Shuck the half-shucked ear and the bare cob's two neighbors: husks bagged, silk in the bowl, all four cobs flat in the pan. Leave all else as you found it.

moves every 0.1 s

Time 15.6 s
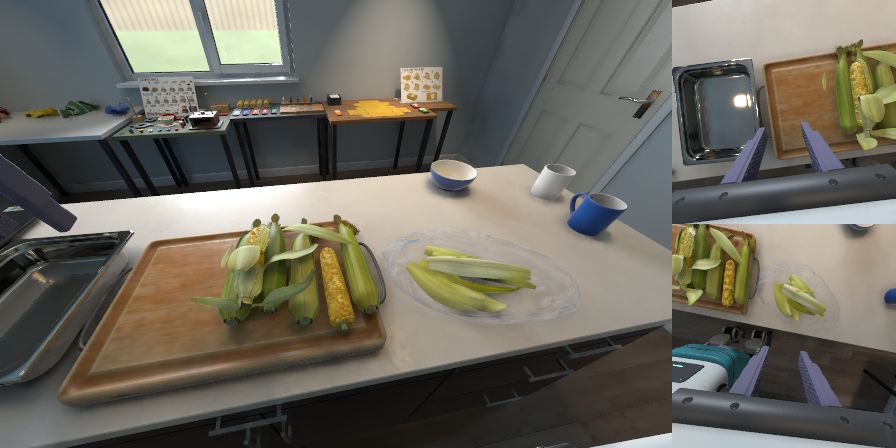C541 R575505298500600500598500521050e609473242 L408548306497598521599499516058e380498225 E488541

hold
hold
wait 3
R498501501500500502500
R495503502500499504500
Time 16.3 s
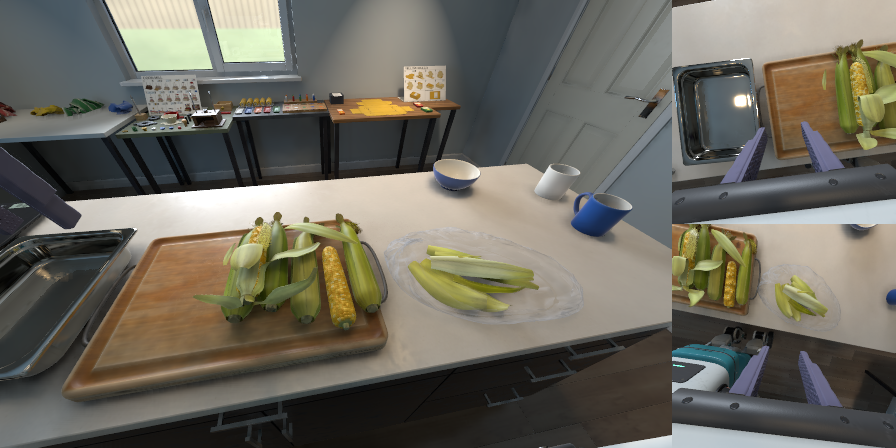C541 R574505298498600500598502521050e609473241 L409548306497598521599499516058e380498226 E488541

R491504503501499507500
R487505504501498510500
R484505504501498512500e509507499
R479505504501498515500e511508499
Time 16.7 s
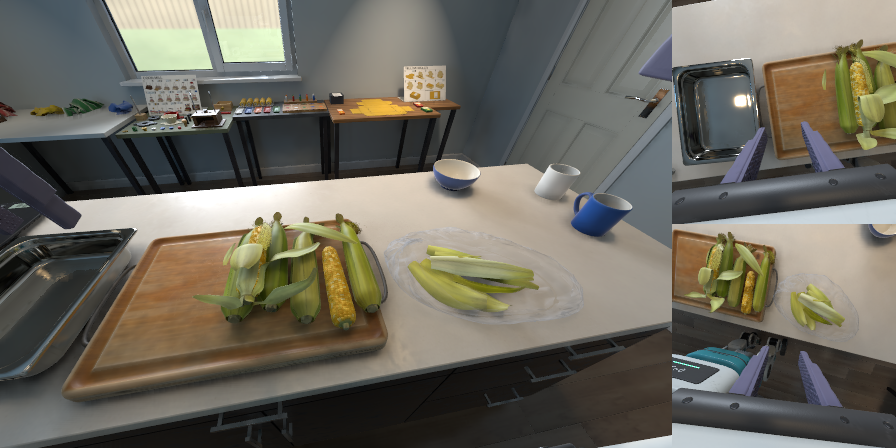C541 R568507300482598501596517524050e613476242 L409548306497598521599499516058e380498226 E488541

R475503504501498519500e514512500
R472500505501498522500e516515502
R469497505500499524500e518518503
R466492503500500526500e519520503
